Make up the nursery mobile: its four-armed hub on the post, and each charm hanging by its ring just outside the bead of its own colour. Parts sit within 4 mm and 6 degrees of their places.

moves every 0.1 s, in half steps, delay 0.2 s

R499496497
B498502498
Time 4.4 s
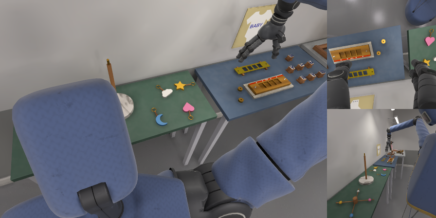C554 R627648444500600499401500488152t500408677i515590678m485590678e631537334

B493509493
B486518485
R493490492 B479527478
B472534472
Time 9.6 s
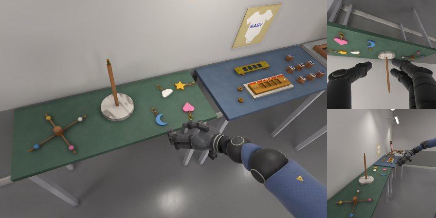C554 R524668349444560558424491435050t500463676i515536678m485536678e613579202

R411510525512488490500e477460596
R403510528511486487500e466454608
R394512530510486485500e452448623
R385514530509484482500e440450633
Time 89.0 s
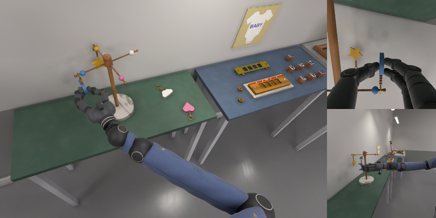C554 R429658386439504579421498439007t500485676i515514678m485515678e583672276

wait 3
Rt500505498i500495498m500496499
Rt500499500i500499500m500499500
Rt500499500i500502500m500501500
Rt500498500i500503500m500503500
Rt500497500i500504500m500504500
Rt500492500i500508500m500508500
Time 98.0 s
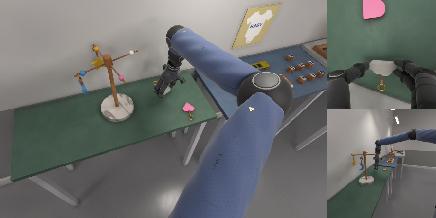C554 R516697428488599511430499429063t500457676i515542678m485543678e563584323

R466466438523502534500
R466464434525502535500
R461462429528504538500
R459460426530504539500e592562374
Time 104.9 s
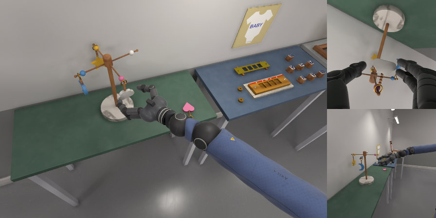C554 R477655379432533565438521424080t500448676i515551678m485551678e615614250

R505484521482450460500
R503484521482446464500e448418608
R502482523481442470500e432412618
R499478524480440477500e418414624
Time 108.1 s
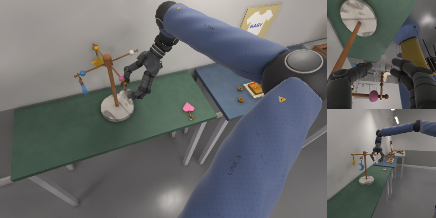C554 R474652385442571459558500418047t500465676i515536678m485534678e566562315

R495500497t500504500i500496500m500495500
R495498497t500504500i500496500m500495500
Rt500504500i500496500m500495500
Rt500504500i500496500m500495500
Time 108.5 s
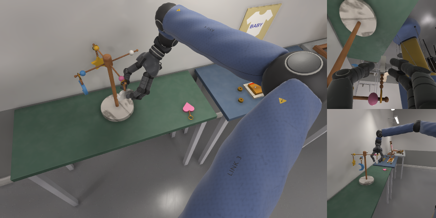C554 R474653385442571459558500418036t500471676i515531678m485528678e566563315

Rt500504500i500496500m500495500
Rt500504500i500496500m500495500
Rt500504500i500496500m500495500
Rt500504500i500496500m500495500
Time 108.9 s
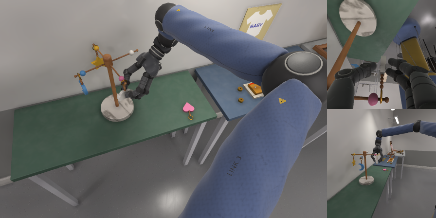C554 R473653385442571459558500418026t500476676i515526678m485523678e566563315

Rt500504500i500496500m500495500
Rt500504500i500496500m500495500
Rt500504500i500496500m500495500
Rt500504500i500496500m500495500
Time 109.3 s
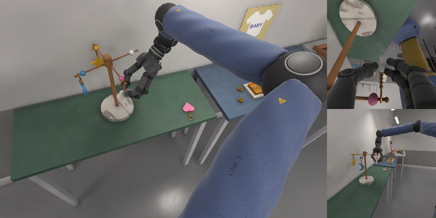C554 R473653385442571459558500418016t500481676i515521678m485517678e566563315

Rt500499500i500496500m500499500
Rt500502499i500499500m500498499
Rt500507498i500497499m500495498
Rt500512496i500495498m500492497
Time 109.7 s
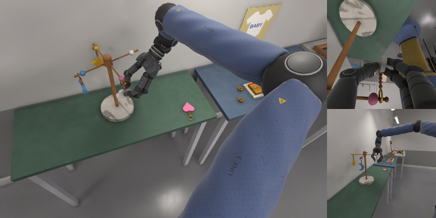C554 R473653385442571459558500418010t500483677i515518678m485514679e566563315

Rt500512495i500493497m500491496
Ri500492497m500489496
Rt500511495
R497498496500498500500
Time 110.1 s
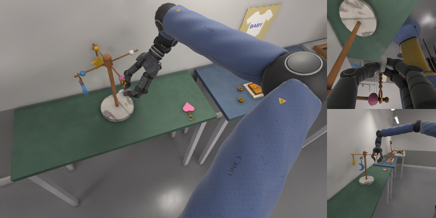C554 R473653385442571459558500418008t500485676i515517678m485513678e566563315

R497496496500492500500
R497492496499488497500
R498488495497480496500
R501486489496474496500
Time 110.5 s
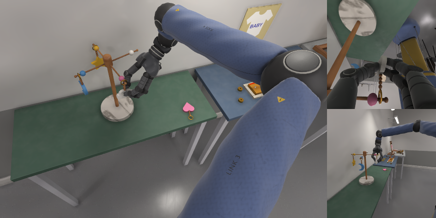C554 R473653385443571458560500420007t500485676i515517677m485513678e564562316

R506488483497478496500
R515492479499488497500
R533498479501502494500
R547502492504516488500
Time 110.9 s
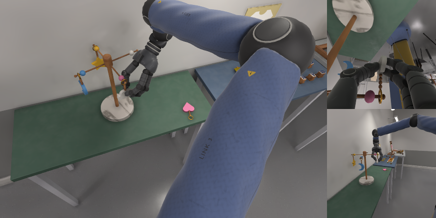C554 R475651383452571448571497430007t500485676i515517677m485513678e550550321

R549502527507540481500
R547498559510560476500
R540492576513572479500
R527490580513578484500
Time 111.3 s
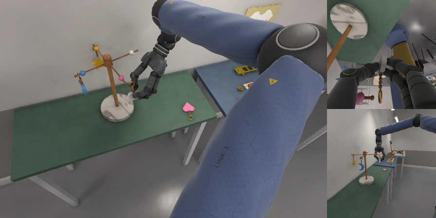C554 R484652383452576457561493421007t500485676i515517677m485513678e561552315

R518488580513584493500
R510486583513586500500e575568448
R505488585511584510500
R497490586511582519500
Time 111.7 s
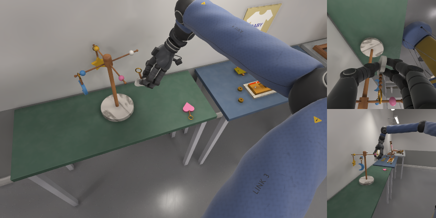C554 R491651401447585492508496400007t500485676i515517677m485513678e579566304

R490500582511574523500
R487502572510564525500
R480504548508544520500
R481502524506526514500e511534492
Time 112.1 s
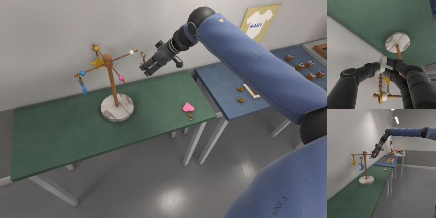C554 R492650421446579530451499413007t500485676i515517677m485513678e589580297

R483500507
R491498500503504504500
hold
hold
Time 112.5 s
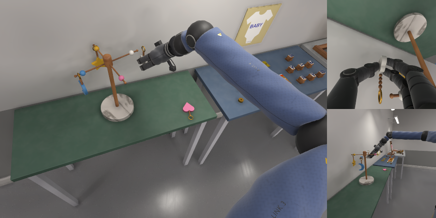C554 R489651428446572545433496426007t500485676i515517677m485513678e592587296

hold
R490496497
R483496494503502499500
R477498488
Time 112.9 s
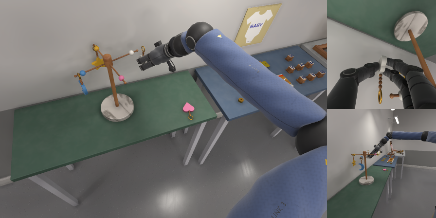C554 R489651429446571545432496426007t500485676i515517677m485513678e592588295

R473498482
R473496482
R473496482
R479496485
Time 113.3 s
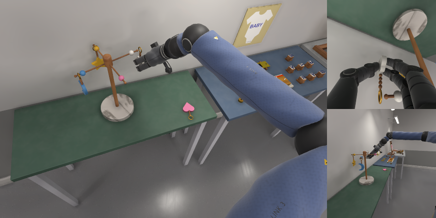C554 R484651427447571547432497427007t500485676i515517677m485513678e592588296

R483498489
R490502493
R495508497
R498510499
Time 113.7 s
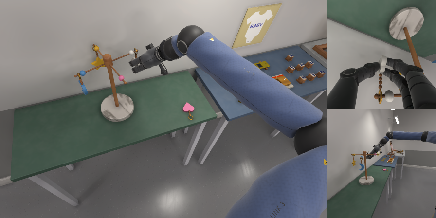C554 R480651424447571547432497427007t500485676i515517677m485513678e592589296

R498508499
R496504498
hold
hold
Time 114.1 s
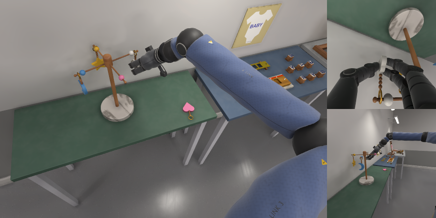C554 R480653424447571547432497427007t500485676i515517677m485513678e592590296

hold
R499498497t500506498i500496499m500495498
Rt500499500i500499500m500499500
Rt500499500i500502500m500501500
Rt500498500i500503500m500503500
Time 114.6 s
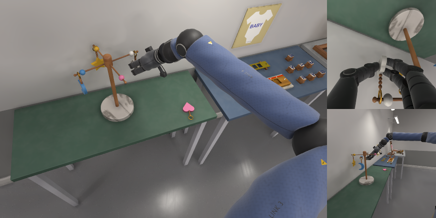C554 R480654424447571547432497427008t500485676i515517678m485513678e592590296

Rt500497500i500504500m500504500
Rt500492500i500508500m500511500
Rt500484500i500516500m500517500
Rt500478500i500522500m500522500
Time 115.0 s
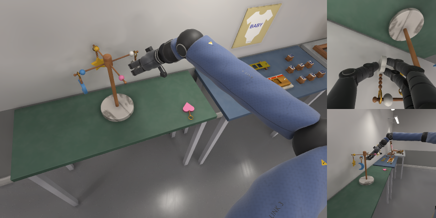C554 R480654424447571547432497427013t500482677i515520678m485516678e592590296

Rt500482500i500516500m500518500
Ri500508500
hold
hold
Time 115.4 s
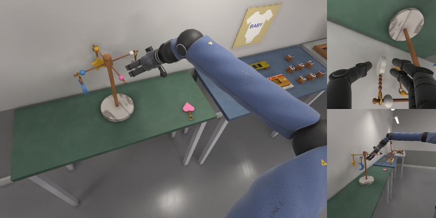C554 R480654424447571547432497427055t500460677i515540678m485537679e592590296

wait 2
R499494497
R501490494
R508482488
R516472481
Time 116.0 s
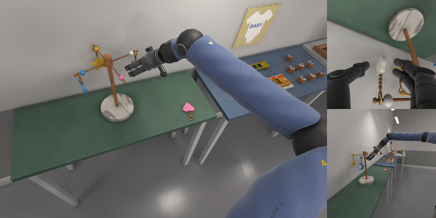C554 R480653423447571547432497427062t500457677i515541678m485542678e592590296

R532466476497500496500
R553466470493500492500e520468470
R567490473487502487500e510464480
R580530479480504481500e496472498
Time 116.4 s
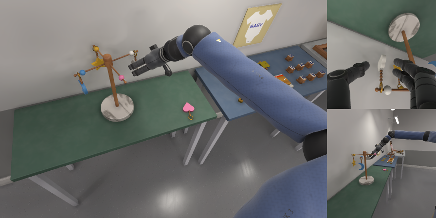C554 R486648419448572546432497427062t500457677i515541678m485542678e595588292

R583560486476504477500e491482509
R585570491476504477500e484486519
R586574489476506477500e483490521
R585574487479506476500e482494522
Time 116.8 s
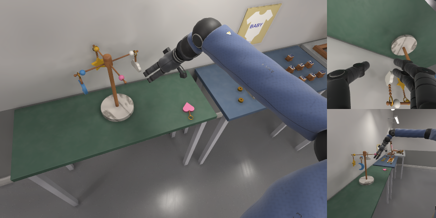C554 R504656415459584536429496429062t500457677i515541678m485542678e595581290

R582572487477504475500e476494530
R584570488477504475500e466492541
R583572490476504472500
R582574492477504471500
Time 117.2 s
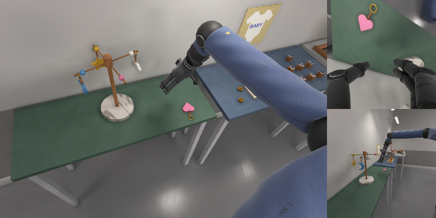C554 R524672412474594522427496432062t500457677i515541678m485542678e592580294

R574574495478504473500e445492560
R564570496479502474500e442486558
R547554496486502479500e450496551
R524536496491502487500
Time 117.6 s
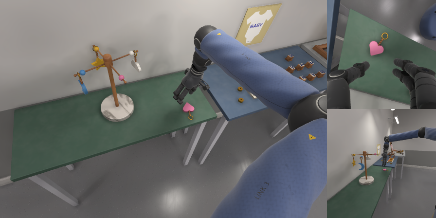C554 R542689410492600506424498434062t500457677i515541678m485542678e584578303

R510520498
R503508499
hold
hold
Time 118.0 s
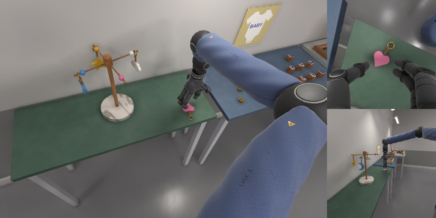C554 R548696410500600500424500435062t500457677i515541678m485542678e578578309

hold
hold
R496510498
R496524500500498500500
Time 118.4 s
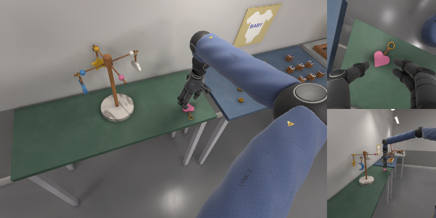C554 R547697410500600500424500435062t500457677i515541678m485542678e578578309

R495540502
R495548502
R498546499
R499536497
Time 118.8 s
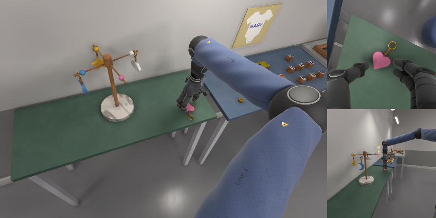C554 R547704410500600500425500434062t500457677i515541678m485542678e577581311

R498520499
R496510498
R497506496
hold
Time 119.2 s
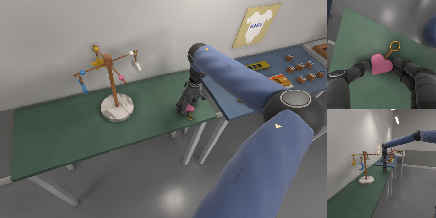C554 R547710410500600500425500434063t500457677i515541678m485542678e577586312

R499506497i500501501
Ri500502501
hold
Rm500501500
Rt500504500i500497501m500496500
Rt500512500i500489500m500488500
R499504497t500504499i500497500m500497500
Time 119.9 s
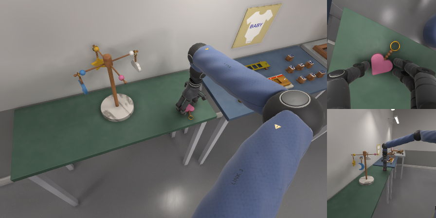C554 R547710410499600500425499434062t500457677i515541678m485542678e577586312

Rt500509498i500491499m500494499
Rt500512497i500489498m500492498
R499504497
Ri500489499m500491499
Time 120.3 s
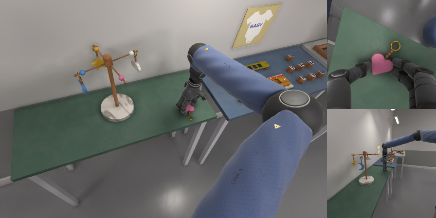C554 R547710410500600499425499434049t500464676i515537677m485535677e576586312

hold
Rt500510498
R501502498
R501496498
R497482496503502499500
R482448487507514508500
R465416476515526519500e562478435
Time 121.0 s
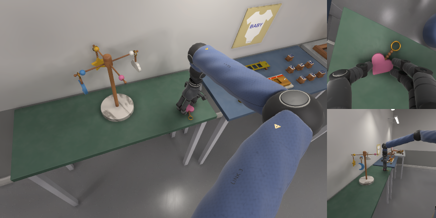C554 R547710410500600499425499434047t500465676i515536678m485534678e577586312

R452418462519540530500e580486410
R442434455519550538500e591516393
R436450453517556546500e590546386
R433456451515560555500e589566375
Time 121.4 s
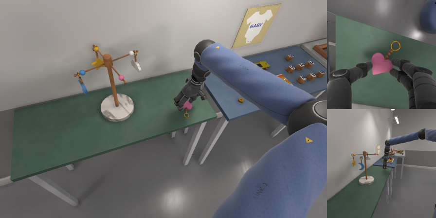C554 R540697406489599510414495449047t500465676i515535678m485534678e588582299

R429456449511562559500e581572373
R427454446505564565500e567570375
R426454447501564570500
R426454447498562575500
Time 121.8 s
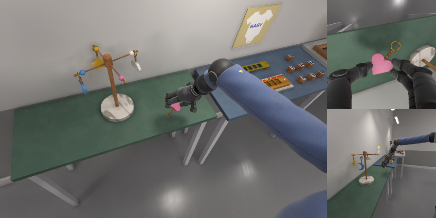C554 R525687396464588532407466489047t500465676i515535678m485534678e606593274

R428454448494560580500
R429452449489556584500e529556398
R432448453487550585500
R432444453483546588500
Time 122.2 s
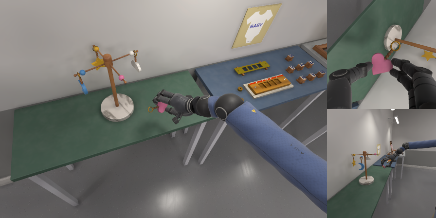C554 R509677386444564553441424529047t500465676i515535678m485534678e616607250

R434442449481542591500
R434442449480538593500e504548453
R438442454483530588500e497544474
R441446462488524579500
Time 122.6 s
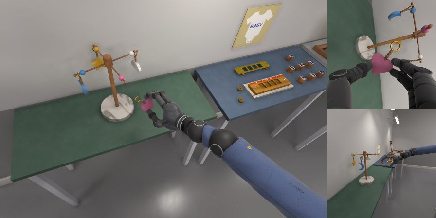C554 R494665376436533570510414550047t500465676i515535678m485533678e619617235

R451462478491516558500
R463478497496508534500
R477488506501502516500
hold
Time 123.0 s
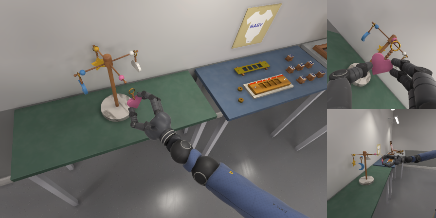C554 R482654369440507580561440551047t500465676i515535678m485533678e617626233

R495498497
hold
hold
hold
